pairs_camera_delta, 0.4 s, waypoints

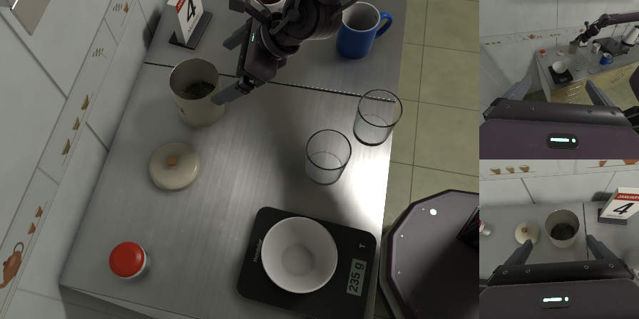R -26 -158 791, -62 23 75, 16 -90 40, 110. L 395 255 297, -68 -32 66, 63 -72 30, 110. Camera 813, -7 -41 -91

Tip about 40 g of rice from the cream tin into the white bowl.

R: position x=-9 y=+0 z=+14 rotation rx=+0.8 ry=+3.2 rz=+4.6 | L: position x=+0 y=+0 z=+0 rotation rx=+0.0 ry=-0.1 rz=+0.1
